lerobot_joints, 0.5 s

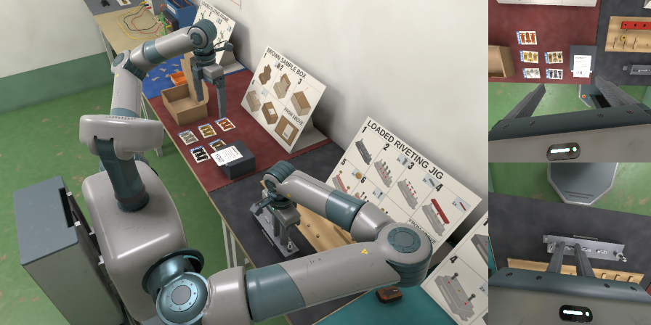R joints 99 24 -94 131 -87 85 -71, 417 -51 879, 3 0 -100, 2 100 0, 25. L joints 119 71 -83 118 116 -115 63, 424 411 1091, 0 0 -100, 16 -99 0, 128. Torso joints 595. Base. Camera 28 -600 1804, 33 66 -68, 87 -49 -4
{"right_j1.pos": 98.8, "right_j2.pos": 23.7, "right_j3.pos": -94.4, "right_j4.pos": 131.3, "right_j5.pos": -86.5, "right_j6.pos": 84.7, "right_j7.pos": -71.5, "right_grip.pos": 20, "left_j1.pos": 118.6, "left_j2.pos": 70.7, "left_j3.pos": -82.6, "left_j4.pos": 117.8, "left_j5.pos": 116.1, "left_j6.pos": -115.0, "left_j7.pos": 63.0, "left_grip.pos": 100, "t1.pos": 595.5, "forward.pos": 0.0, "left.pos": 0.0, "turn_left.pos": 0.0}

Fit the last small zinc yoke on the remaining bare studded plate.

{"right_j1.pos": 98.9, "right_j2.pos": 23.7, "right_j3.pos": -94.5, "right_j4.pos": 131.2, "right_j5.pos": -86.5, "right_j6.pos": 84.6, "right_j7.pos": -71.5, "right_grip.pos": 25, "left_j1.pos": 118.6, "left_j2.pos": 70.7, "left_j3.pos": -82.6, "left_j4.pos": 117.7, "left_j5.pos": 116.1, "left_j6.pos": -115.0, "left_j7.pos": 63.0, "left_grip.pos": 100, "t1.pos": 595.4, "forward.pos": 0.0, "left.pos": 0.1, "turn_left.pos": 0.0}
